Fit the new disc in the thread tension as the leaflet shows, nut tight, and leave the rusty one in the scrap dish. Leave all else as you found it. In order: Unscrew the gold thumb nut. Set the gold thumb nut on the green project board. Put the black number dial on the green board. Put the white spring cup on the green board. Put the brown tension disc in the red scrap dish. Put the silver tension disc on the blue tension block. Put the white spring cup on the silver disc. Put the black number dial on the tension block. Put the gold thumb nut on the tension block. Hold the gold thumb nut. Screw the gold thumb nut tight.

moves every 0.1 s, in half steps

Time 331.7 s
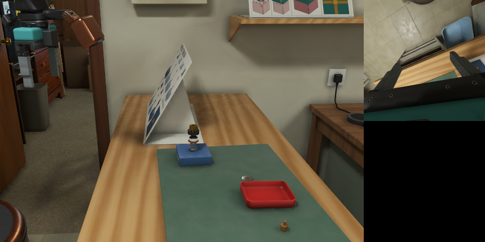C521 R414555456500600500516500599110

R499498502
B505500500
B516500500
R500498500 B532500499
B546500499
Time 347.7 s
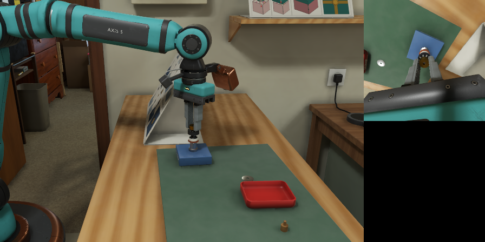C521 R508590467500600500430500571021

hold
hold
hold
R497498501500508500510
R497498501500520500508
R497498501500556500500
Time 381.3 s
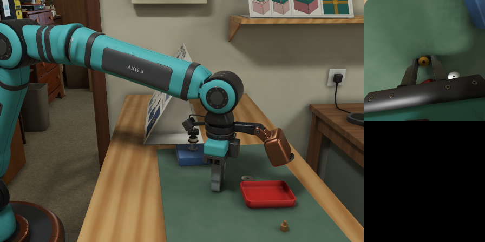C521 R522613429500600501533499594032

hold
hold
hold
R499498504
hold
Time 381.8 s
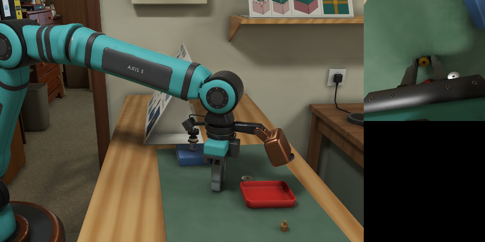C521 R522613429500600501533499594032

hold
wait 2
R499492502
R499482502498500499500
R497450505498498496500
R495418511497496493500
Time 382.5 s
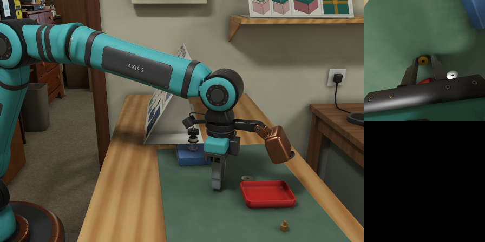C521 R523610430500600500533500594032

R490392525496494488500
R482386541497492483505
R473398566495490479500
R464418586493488474506
R455444602492486473500
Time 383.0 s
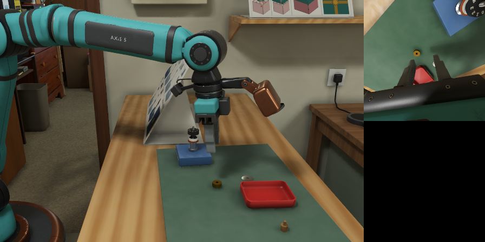C521 R519590439512599497527499596041

R451464612493486471506
R450480614493486471500
R453490613494486469500
R457502596496490478500
R464510575497494486500
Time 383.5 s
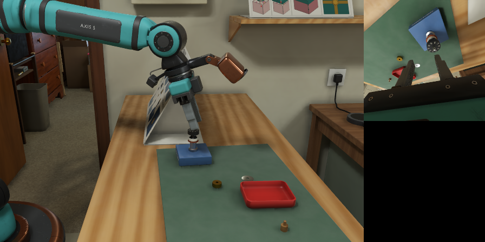C521 R509585462533594494517500598047

R480510544
R490506522
hold
hold
hold
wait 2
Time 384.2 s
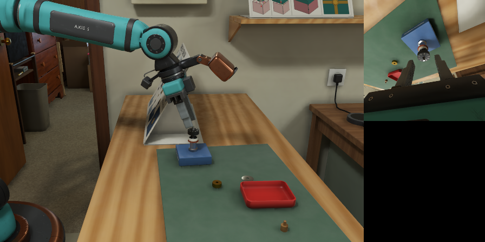C521 R507587468535593494516500599047

hold
R498496499
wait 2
R504512498500500500496
R508526496
R511534495
R509528497
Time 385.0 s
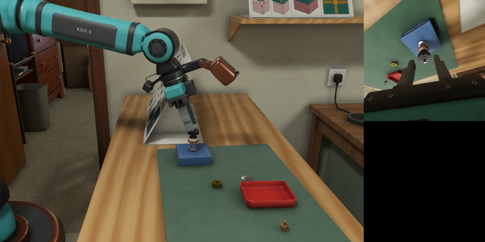C521 R508590467535593494516500599043

R506516499
hold
R499500502500498500497
R497498501500498500495
R497498501500500500495
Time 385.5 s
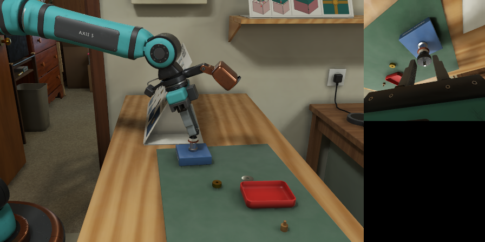C521 R509593467535593494516500599038

R498498499500500500495
R498498499500500500495
R497498501500500500495
R497498501500500500495
hold
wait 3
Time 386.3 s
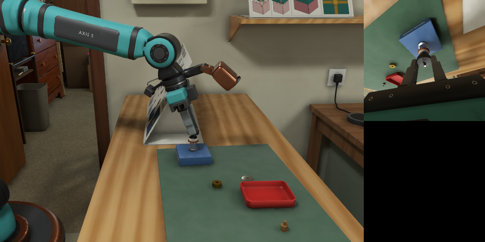C521 R509593467535594494516500599030

R500484500
R500472500
R498458499
R499454494
R502456472501504498500
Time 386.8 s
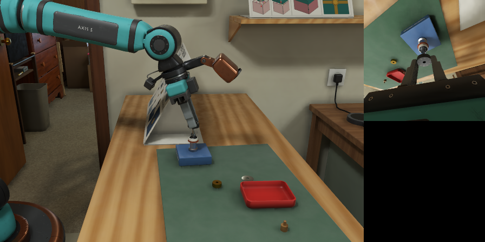C521 R509586467535594494516500599030

R506468444501506498500
R512484414500512500500
R514502394500514500500
R515528392498516499500
R512556400498514499500
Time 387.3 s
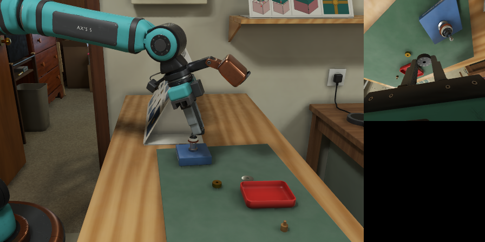C521 R512586448535593492524499597030

R508586423498512499500
R504602447
R501604469498506499500
R500596486
R499572494
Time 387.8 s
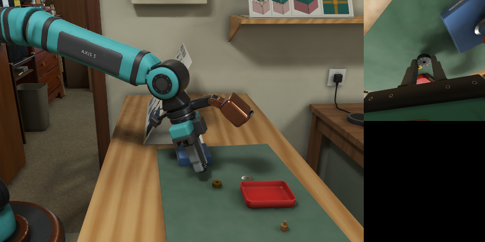C521 R513607439535593490529500596030

R498550499500502500511
hold
R497510501
hold
hold
hold
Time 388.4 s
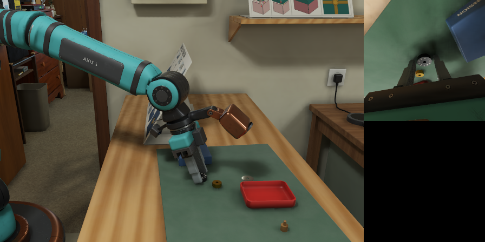C521 R513612438534593490530500595041

R499494502
R499484502
R499454504500498500500
R497420508500496500500
R494392520500494500500
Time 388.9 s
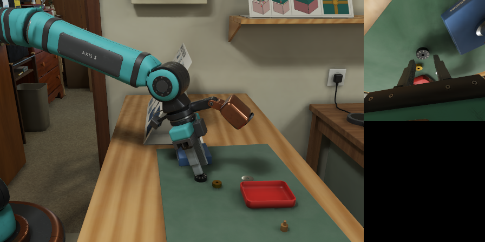C521 R513604439534593490529500596041

R488380535500492500500
R482392563500490500500
R474412589499488502500
R468444609499486502500
R465468616500484500500
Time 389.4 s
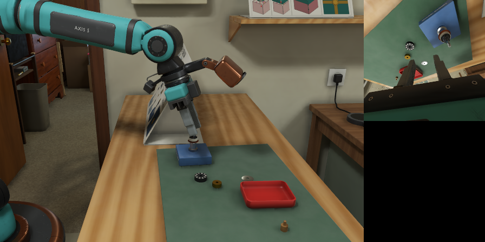C521 R509586455534594492521500598041

R470494602502488501500
R475508580502492501500
R485512548502496501500
hold
hold
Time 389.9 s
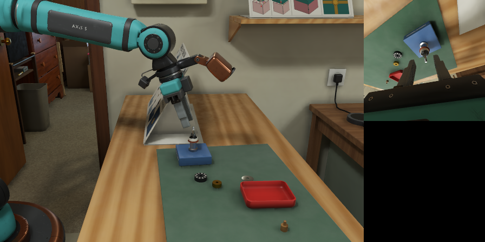C521 R505587468534594494516500599041

hold
hold
R504514501500500500496
R510530499
R517546500500500500496
R518550498500500500496
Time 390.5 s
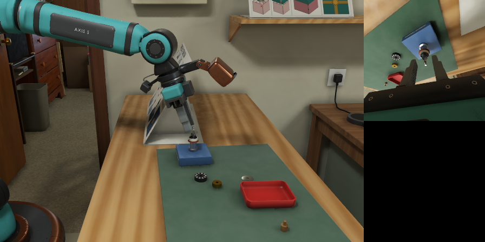C521 R506591468534594495516500599034

R516542498
R511532498
R506516499
hold
hold
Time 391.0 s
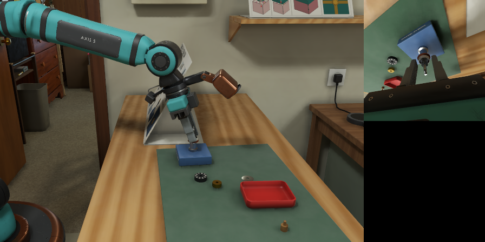C521 R509598467534594495516500599033

R497498501501500498495
hold
R498498499500500500495
hold
R500498500498500499495
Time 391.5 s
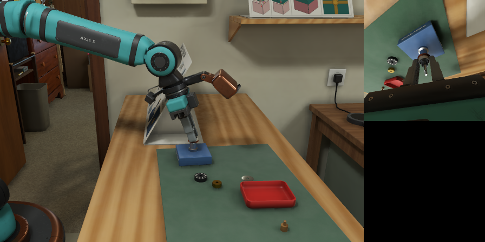C521 R509598467534594495516500599024

hold
hold
hold
R497482501
R497468501
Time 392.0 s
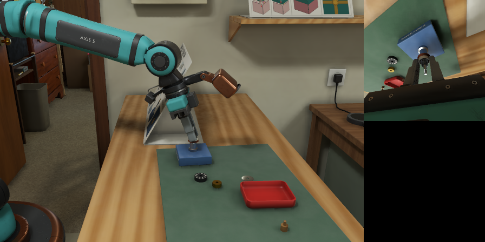C521 R509597467535594494516500599024

R497452501
R497448501
R500446500
R500450500
R500464500
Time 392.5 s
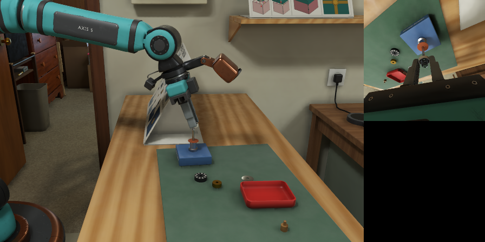C521 R509587467535593494516500599024

R497480501
hold
hold
hold
R492490480500502500500
R486484457500504500500
